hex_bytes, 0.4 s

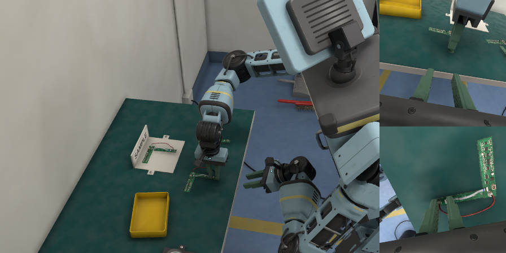R -16 1263 1166, 4 100 -3, -95 5 31, 16. L 105 1246 1109, -83 49 27, 31 0 95, 34. Base. Camera 1289, -6 66 75, 100 8 0

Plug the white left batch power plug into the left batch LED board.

8037F481B800800800DB2800800800800800800B17800800800
